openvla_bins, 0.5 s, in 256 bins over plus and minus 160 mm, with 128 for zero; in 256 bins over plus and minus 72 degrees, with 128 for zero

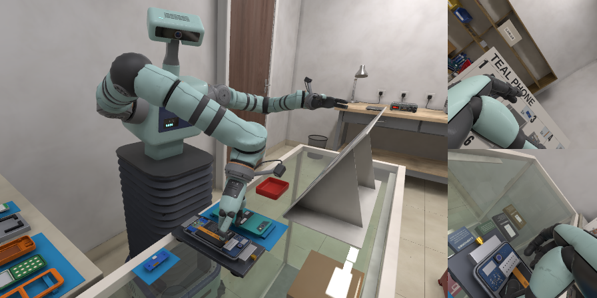R 17 179 512, -2 94 35, -48 30 -83, 24, tips 13 14 91, 13 65 92, 5 36 62. L 360 -165 819, -35 14 -93, -91 -30 29, 81, tips 13 10 103, 18 -89 104, 3 -89 105. Base. Camera 393, 2 -94 -34

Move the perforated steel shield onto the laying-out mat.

125 130 120 127 141 133 77 128 128 128 128 128 128 128 128 128 128 128 128 128 128 128 255 128 128 128 128 128 128 128 128 128 128 128 128
